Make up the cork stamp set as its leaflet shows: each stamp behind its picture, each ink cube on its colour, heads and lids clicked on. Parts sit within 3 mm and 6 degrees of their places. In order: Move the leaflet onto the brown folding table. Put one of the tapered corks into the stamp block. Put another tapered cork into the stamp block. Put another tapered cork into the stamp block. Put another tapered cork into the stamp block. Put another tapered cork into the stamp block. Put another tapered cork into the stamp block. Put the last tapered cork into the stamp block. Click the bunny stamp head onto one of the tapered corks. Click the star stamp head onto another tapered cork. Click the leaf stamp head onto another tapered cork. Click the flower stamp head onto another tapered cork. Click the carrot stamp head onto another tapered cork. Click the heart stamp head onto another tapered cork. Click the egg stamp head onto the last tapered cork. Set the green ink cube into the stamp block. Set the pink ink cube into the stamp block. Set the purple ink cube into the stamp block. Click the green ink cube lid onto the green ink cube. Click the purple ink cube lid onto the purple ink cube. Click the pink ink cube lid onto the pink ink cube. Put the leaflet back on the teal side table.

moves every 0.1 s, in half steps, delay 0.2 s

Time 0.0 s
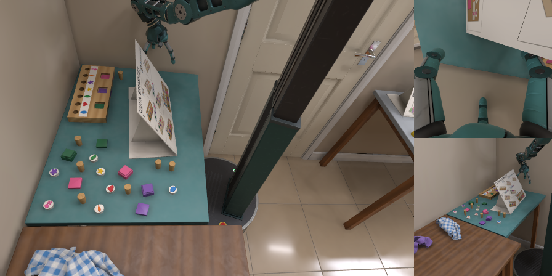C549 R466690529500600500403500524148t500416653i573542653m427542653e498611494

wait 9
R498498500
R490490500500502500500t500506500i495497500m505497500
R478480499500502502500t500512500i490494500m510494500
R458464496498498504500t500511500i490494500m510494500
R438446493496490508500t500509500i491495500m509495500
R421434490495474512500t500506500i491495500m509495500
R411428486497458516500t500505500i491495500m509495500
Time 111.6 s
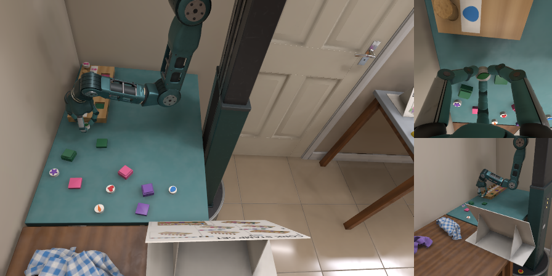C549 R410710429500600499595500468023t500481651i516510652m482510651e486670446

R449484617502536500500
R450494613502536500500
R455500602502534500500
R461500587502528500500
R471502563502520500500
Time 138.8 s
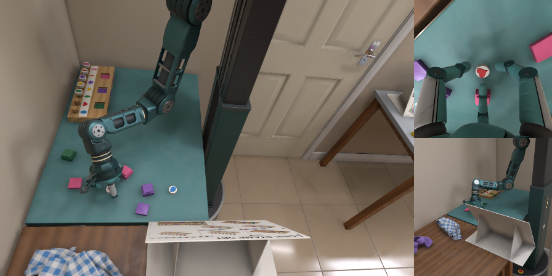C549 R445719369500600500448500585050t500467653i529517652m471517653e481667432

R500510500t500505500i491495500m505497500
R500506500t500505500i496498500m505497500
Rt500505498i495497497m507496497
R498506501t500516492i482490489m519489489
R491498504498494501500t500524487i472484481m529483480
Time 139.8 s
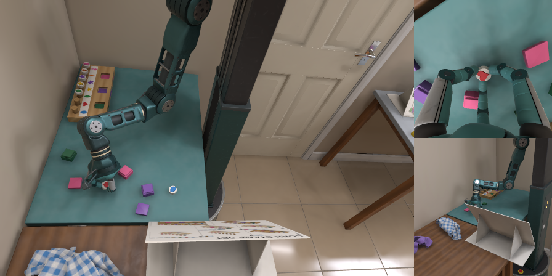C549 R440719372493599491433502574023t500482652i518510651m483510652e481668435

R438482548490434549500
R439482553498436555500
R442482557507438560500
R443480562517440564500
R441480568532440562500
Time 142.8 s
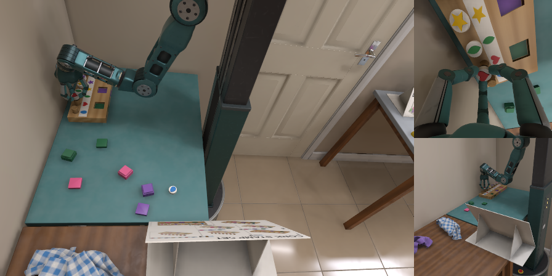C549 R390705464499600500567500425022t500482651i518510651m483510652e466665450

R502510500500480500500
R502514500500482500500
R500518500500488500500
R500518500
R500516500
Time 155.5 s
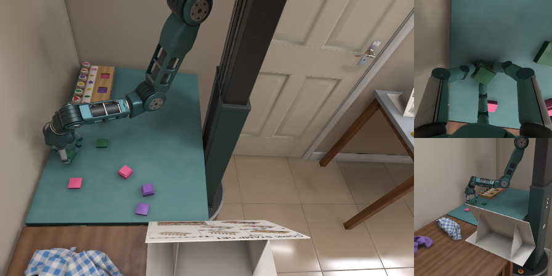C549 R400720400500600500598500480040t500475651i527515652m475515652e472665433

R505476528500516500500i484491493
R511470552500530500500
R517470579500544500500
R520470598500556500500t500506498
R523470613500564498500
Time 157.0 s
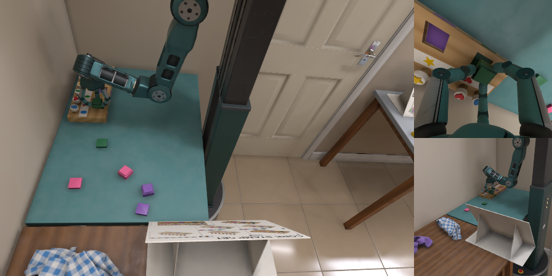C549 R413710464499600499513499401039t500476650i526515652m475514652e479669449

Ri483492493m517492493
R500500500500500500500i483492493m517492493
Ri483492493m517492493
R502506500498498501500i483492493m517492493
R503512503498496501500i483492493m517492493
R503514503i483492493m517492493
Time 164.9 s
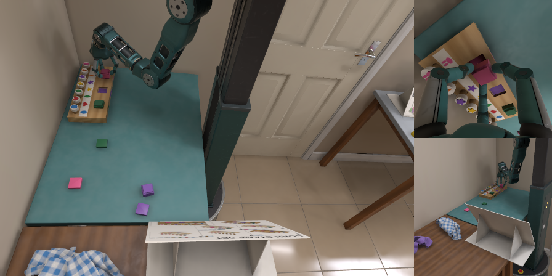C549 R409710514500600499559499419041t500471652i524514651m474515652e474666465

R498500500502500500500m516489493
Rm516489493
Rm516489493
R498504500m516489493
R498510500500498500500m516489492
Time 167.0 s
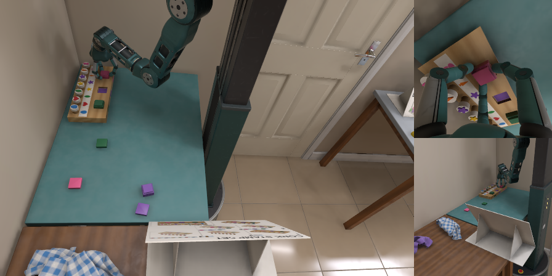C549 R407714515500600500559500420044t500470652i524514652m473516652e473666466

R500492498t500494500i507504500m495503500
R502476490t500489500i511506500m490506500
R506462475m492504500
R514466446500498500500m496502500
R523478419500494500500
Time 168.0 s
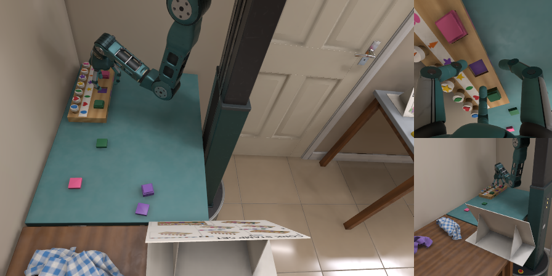C549 R416706488499600501565501424069t500458652i537521653m463521653e485670455

R545504381499478498500
R544504383499474498500
R546506384498470500500
R548506386498468500500
R549506391496466499500
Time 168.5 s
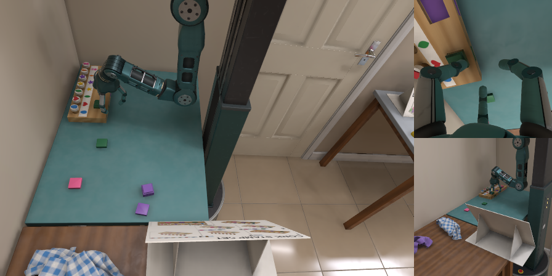C549 R428707456500600501579501439069t500458652i537521653m463521653e503671451

R548506395496464499500
R549506397498462500500
R549506397498460500500
R552506396497460497500
R556508393497460497500
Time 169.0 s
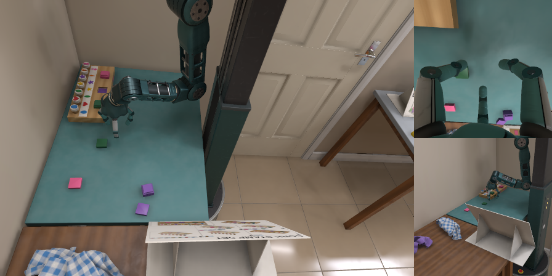C549 R442708427499600501595501468069t500458652i537521653m463521653e510670459

R559510391499458498500
R561512390499460498500
R564512388499462498500
R568512389499464498500
R569512392498468500500
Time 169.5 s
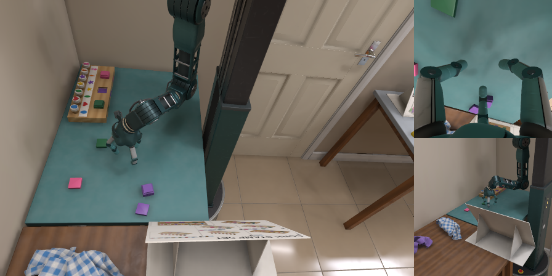C549 R458710398499600501600501505069t500458652i537521653m463521653e501670459

R564512403496476499500
R554512417499482498500
R538512440499488498500
R524512463499492498500
R512508485
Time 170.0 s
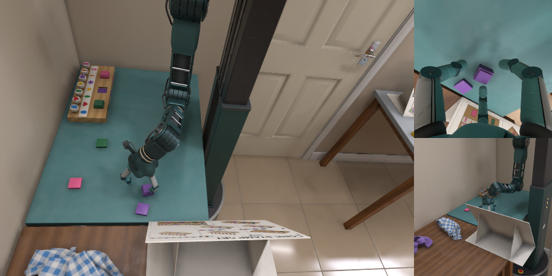C549 R475714373499600501596500529069t500458652i537521653m463521653e497671444

hold
hold
hold
R500512500t500505501i495497500m505497500
R501524502t500510501i490494500m510494500
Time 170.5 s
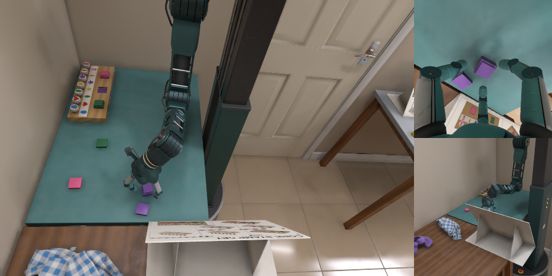C549 R478715370500600500595500531069t500458652i537521653m463521653e497670440

R501526502500498500500t500512501i489494500m511494500
R502518500t500513500i489494500m511494500
R500510500t500504499i495497499m505497499
R500506500t500506497i491495496m509495496
Rt500508496i486492493m514492493
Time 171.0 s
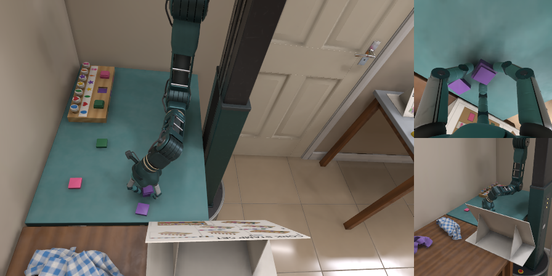C549 R478720370500600500595500532045t500470653i527516653m473516653e497670441

R497500503t500510496i483490493m516491493
R493492513500506500500m516491493
R485484527500512500500t500506497i484491493
R470480554500522500500m516491493
R457478578500534500500i483491493
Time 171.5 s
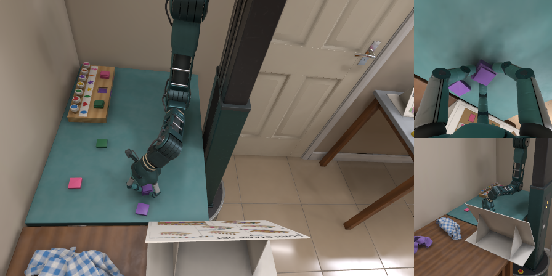C549 R477720372500600500595500530039t500476650i526515652m475515652e497670442

R446480598500542500500t500506498
R439482610500546502500
R438482614500548502500i483491493
R438480614502550500500i483491493
R439482610502548500500i483491493
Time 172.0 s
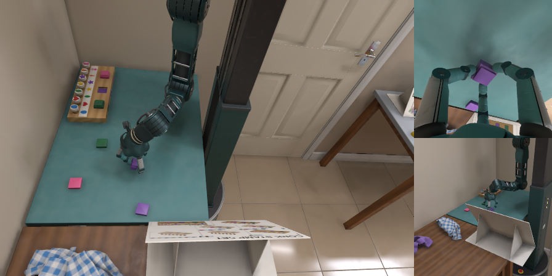C549 R463714397500600499600500494039t500476650i526515652m475515652e499671456

R440484606502546500500i483491493m517491493
R443486603504544501500i483491493m517491493
R446488598504542501500i483491493m517491493
R447488596502542500500i483492493m517492493
R444488597501542502500i483492493m517492493
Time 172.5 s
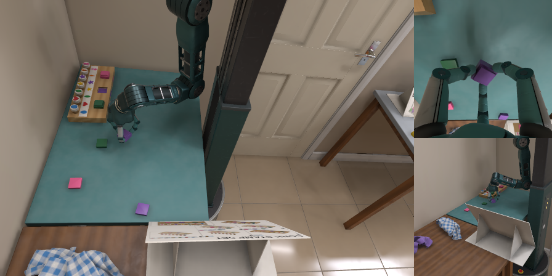C549 R448710423501600499589499455039t500476650i526515652m475515652e508670461

R441488602503542503500i483492493m517492493
R438488606504544501500i483492493m517492493
R435486609502548500500i483492493m517492493
R434488613502548500500i483492493m517492493
R435494616504548501500i483492493m517492493
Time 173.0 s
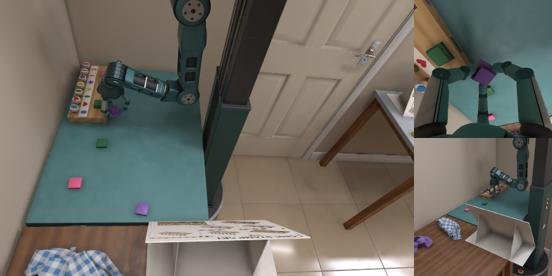C549 R431706453500600499560499420039t500476650i526515652m475515652e504671452

R436500614504548501500i483492493m517492493
R441508602502544500500i483492493m517492493
R448518590502538500500i483492493m517492493
R463522565504528501500i482492493m517492493
R476520537504516501500i482492493m517492493
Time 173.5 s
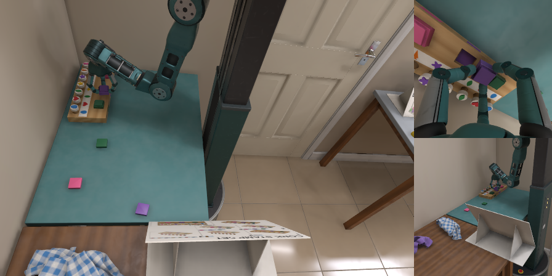C549 R414706483500600498521498402039t500476650i526515652m475515652e481669453

R488512515502506500500t500505498i482492493m517492493
Ri482492493m517492493
Ri482493493m517492493
R500500500i482493493m517493493
Ri482493493m517493493
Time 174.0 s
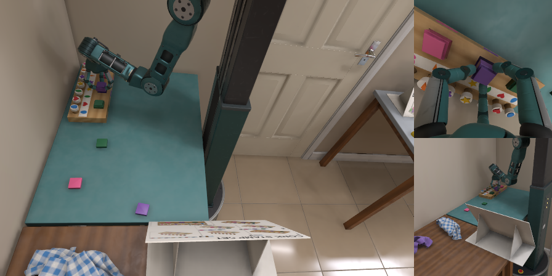C549 R410710490500600499511499401039t500476650i526515652m475515652e474667456

R501506502500498500500i482493493m518493493
R501512502500496500500i482493493m518493493
R502514500i482493493m518493493
R500514500i482493493m518493493
R500512500i482493493m518493493
R500510500i482493493m518493493
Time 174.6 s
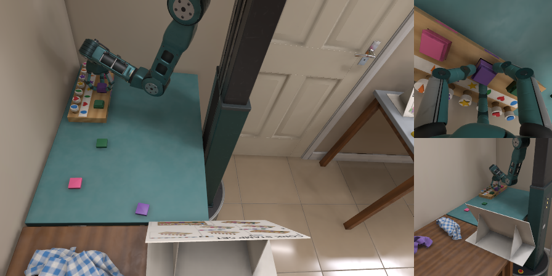C549 R410712491500600500512500401039t500476650i526515652m475515652e475668456

R500508500i482493493m518493493
R500506500i482493493m517493493
Ri482494493m517493493
Ri482494493m517494493
Ri482494493m517494493
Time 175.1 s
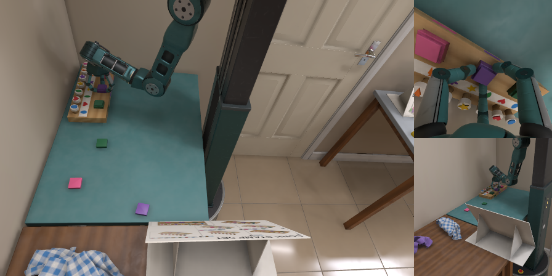C549 R410714491500600500512500401039t500476650i526515652m475515652e475668456

Ri482494493m517494493
Rt500504498i486495495m513495495
Rt500501500i495498499m505498499
R500504500t500499500i501500500m499500500
R500502500t500499500i501501500
Rt500498500i502501500m499501500
R500498498t500497500i502501500m498501500
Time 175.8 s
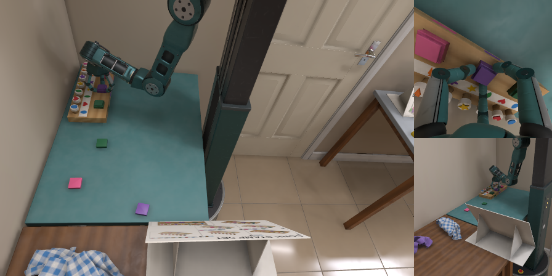C549 R410714491500600500512500401041t500475651i526515652m474515652e475668456

R500492498500498500500t500493500i505503500m495503500
R502474492500494500500t500487501i511506500m489507500
R503462480500488500500t500487502i508505501m492505501
R508466454500472500500i505503501
R514478429500456498500t500496501
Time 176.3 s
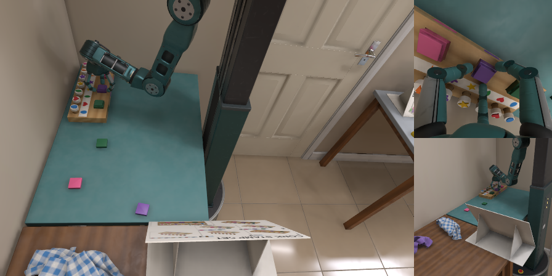C549 R410712490500600500514500401055t500467651i532519652m468518652e475668456

R519490408500442498500t500498500
R521498394500434500500
R522502388498430500500
R523504386498428500500
R522512388498428501500
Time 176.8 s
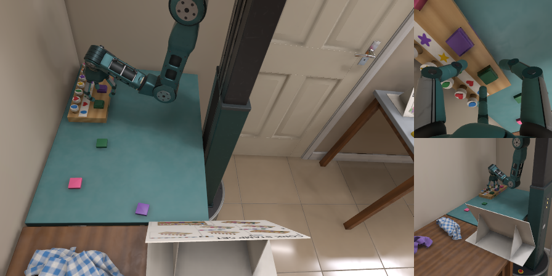C549 R415706469500600501555501417069t500458652i537522653m463521653e486670451

R523520386498428500500
R523526386498428500500
R520528390496430499500
R519528402496438499500
R516528420498448500500
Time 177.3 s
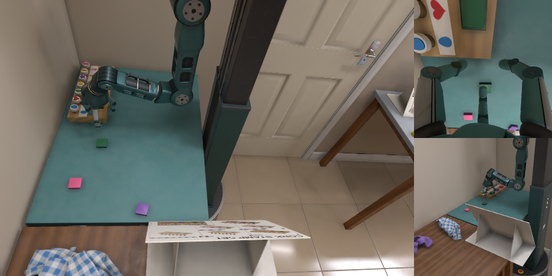C549 R421710438500600502596500471069t500457652i537522653m463521653e499671451

R511526443498464500500
R505524464496480499500
R502516484496490501500
hold
hold
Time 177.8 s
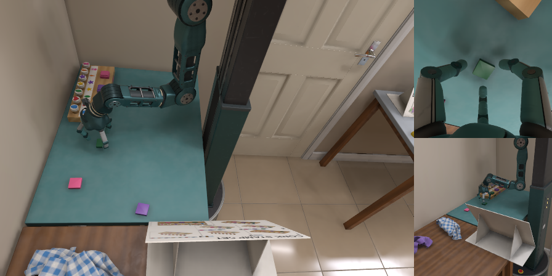C549 R425717419500600501599500512069t500457652i537521653m463521653e500671452

hold
R498512500t500505500i495497500m505497500
R500522502t500511500i490494500m510494500
R500522502t500512500i489494500m511494500
R500516500t500512500i489494500m511494500
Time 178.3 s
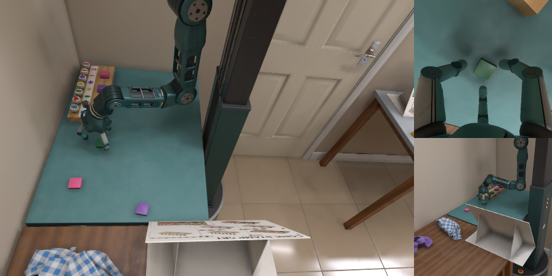C549 R425719419500600500599500514067t500458652i536521653m464521653e501671452

R500510500t500502500i496498499m504498499
Rt500504498i492495497m508496497
Rt500507496i486492494m513492494
R500502502500502498500t500511496i484491493m516491493
R498490510500510500500
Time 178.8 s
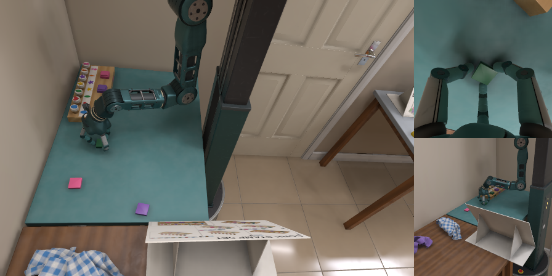C549 R425722419500600500599500514044t500471652i527516653m473515653e501671452

R495476519500520500500t500505498i484491493m516491493
R491468537500536500500
R486466556502554500500
R480466571502570500500
R477466581500582500500t500504499
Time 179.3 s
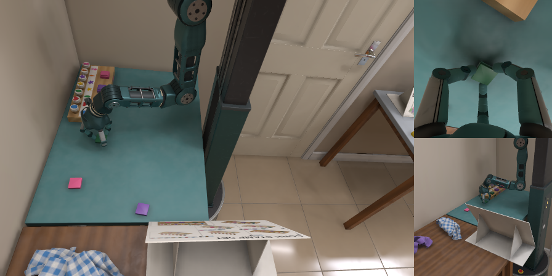C549 R424718424500600499600500498038t500477650i526515652m475515652e500671452

R476468587500586500500
R476468587502586499500
R478472587502588499500
R478478585502586499500i484492493m516492493
R478492577502576499500
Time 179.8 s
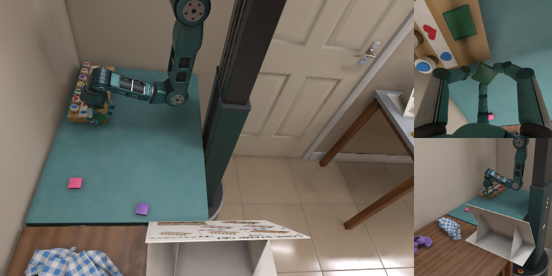C549 R418709445500600499572499431038t500477650i526515652m475515652e492671449

R482502563502564499500i484492493
R489506545502544499500i484492494m516492494
R493506527502526500500i484492494m516492494
R497504512502512500500i484492494m516492494
Ri484492493m516492493
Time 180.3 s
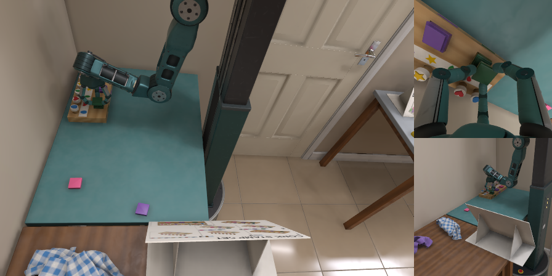C549 R413707464500600499515499401038t500477650i526515652m475515651e479669449

Ri484492493m516492493
Ri484492493m516492493
Ri484493494m516492494
R501504502i483493494m516492494
R503508503500498500500i483493494m516493494
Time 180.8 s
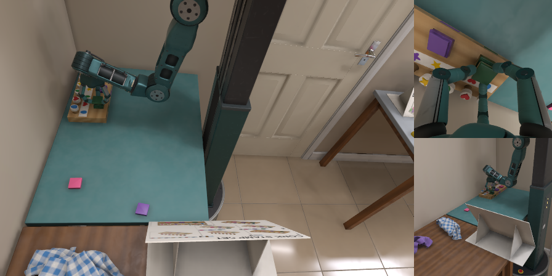C549 R412708465500600500510500401038t500477650i526515652m475515651e477668450

R505510503i483493493m517493493
R504510501i483493493m517493493
R500512500i483493493m517493493
R500512500i483493493m517493493
R500510500i483493494m517493494
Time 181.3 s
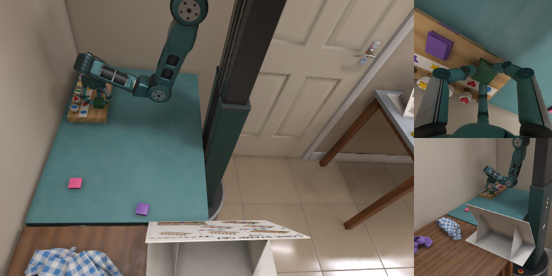C549 R413710466500600500511500401038t500477650i526515652m475515652e479669450

R500510500i483493494m517493494
R500514500i484494494m517493494
R500518500t500504498i483494494m517493494
R500520500i483494494m517493494
R500518500i483494494m516494494
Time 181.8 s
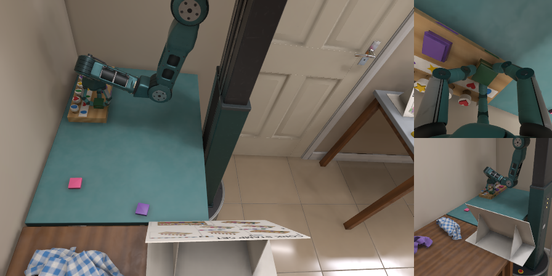C549 R413712466500600500511500401038t500477650i526515651m475515651e479669450

Ri483494494m516494494
Ri483494494m516494494
Ri483494494m516494494
Rt500502499i487496496m512496496
R500508498t500501500i496498499m504498499
R500504498t500499500i500500501m500500501
R500502500t500499500i501501500m499500500
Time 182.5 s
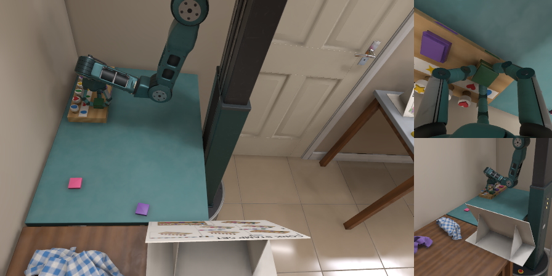C549 R413713466499600500511500401038t500477649i526515651m475514651e479669450

Rt500498500i501501500m499501500
R500498500t500497500i501501500m498501500
R500496498t500497500i502501500m498501500
R500490498m498501500
R500484500t500497501
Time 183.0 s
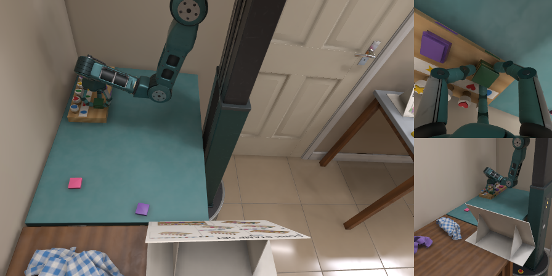C549 R413713466500600500511500401042t500475649i528516651m473516651e479669450

R496478499t500495502m499500501
R497474497t500494502i501500501m499501501
R499482496t500494502
hold
R500500500
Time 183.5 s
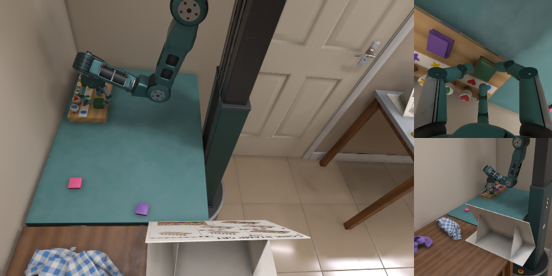C549 R413708466500600500511500401050t500469651i530517652m470517652e478669450

hold
Rt500502500i498499500m502499500
Rt500508500i493496500m507496500
Rt500511500i490494500m510494500
Rt500511500i490494500m510494500
Rt500512500i489494500m510494500
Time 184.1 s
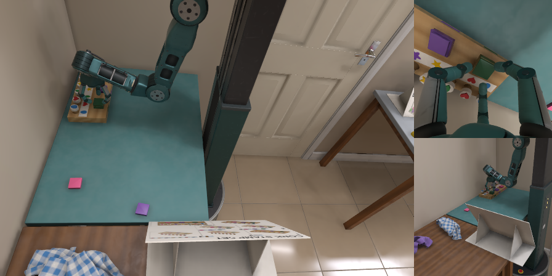C549 R413707465500600500511500401044t500470652i527515653m474515652e478669450

Rt500503499i495497498m504498498
Rt500514494i482490491m517490491
Rt500503500i497498500m503498500
Rt500507498i492495497m508495497
Rt500514493i482490488m517490489
